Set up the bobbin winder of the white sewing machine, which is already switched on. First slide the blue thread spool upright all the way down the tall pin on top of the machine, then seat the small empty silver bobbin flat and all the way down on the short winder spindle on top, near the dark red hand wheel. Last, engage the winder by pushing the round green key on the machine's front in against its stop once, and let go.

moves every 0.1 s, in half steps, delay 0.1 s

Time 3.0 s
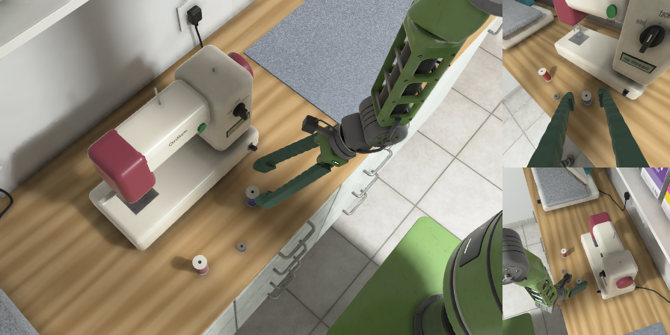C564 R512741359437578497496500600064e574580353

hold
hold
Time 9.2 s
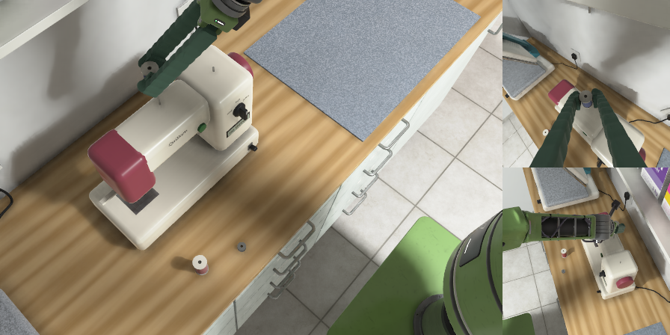C564 R459672381437578496494500600029e582562338

R500510500
R500510500
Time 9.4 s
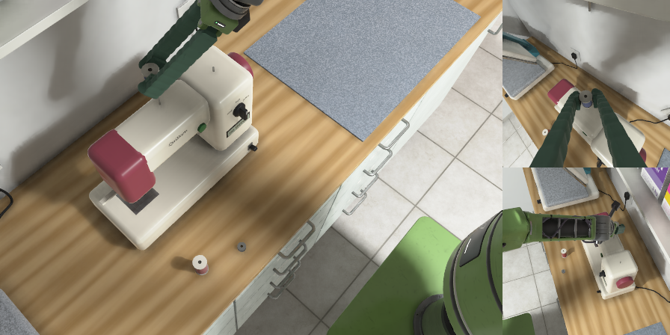C564 R459673381437578496493500600029e582562338

R500508500
R500504500
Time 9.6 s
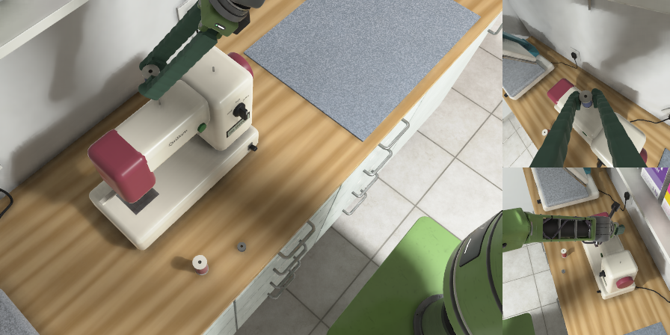C564 R459674381437578496494500600029e582563338

hold
hold
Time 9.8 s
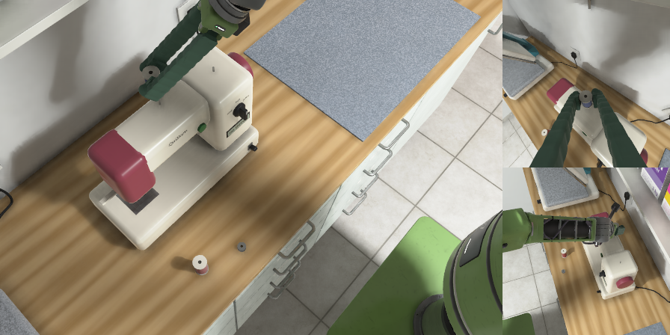C564 R459675381437578496494500600029e581563339

R500516500
R500534500
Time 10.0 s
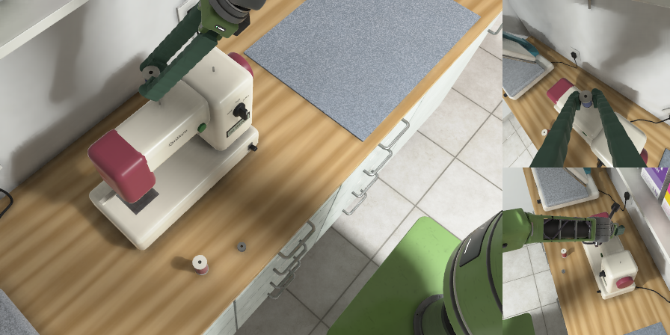C564 R459675381437578496494500600029e581563339

R498540500
R500536502
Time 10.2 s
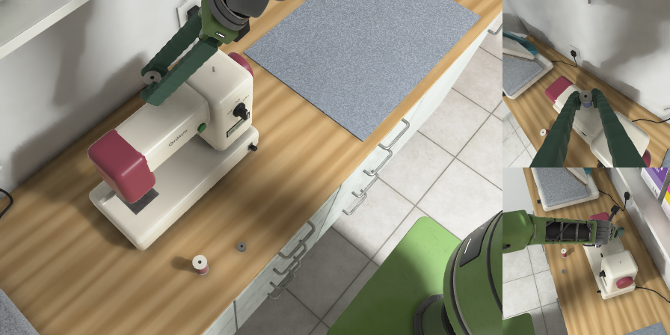C564 R459679381437578496493500600029e580564339

R502528500
R500522500
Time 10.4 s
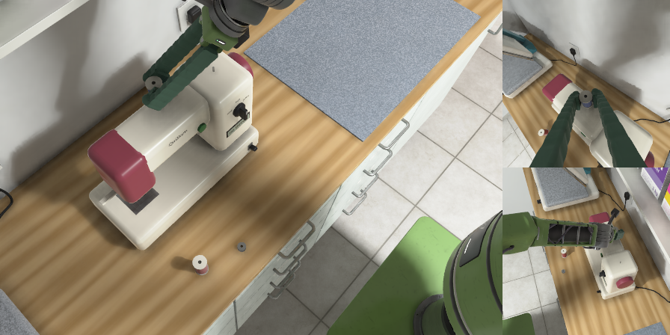C564 R459683381437578496493500600029e579566340

R500518500
R500512500
